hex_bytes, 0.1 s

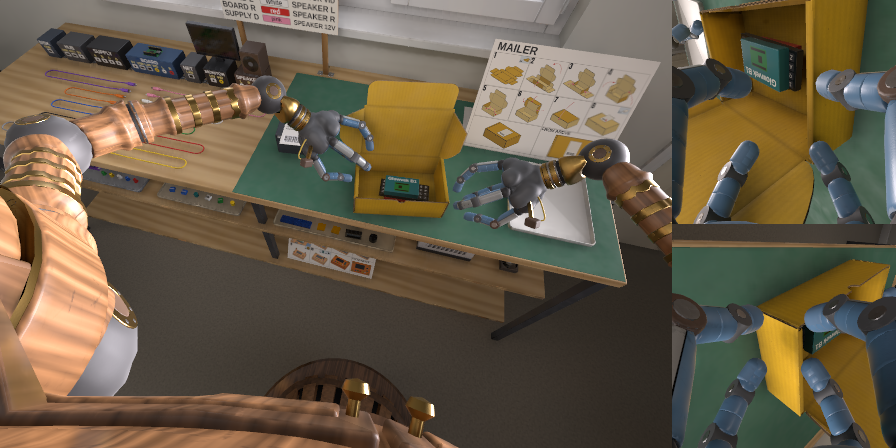R 331 686 482, -71 69 13, -36 -51 78, 55, tips 0 -37 179, 37 0 179, 0 37 179, -37 0 179. L 57 667 601, 75 64 -13, -57 54 -62, 77, tips 0 50 179, 50 0 179, 0 -47 178, -49 0 178. Base. Camera 1539, 0 86 52, 100 0 0

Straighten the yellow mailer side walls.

8098227ED800800800B858008008008008008008008008008008008008168177FC8008008009AD800800800800800800800800800800800800800800800
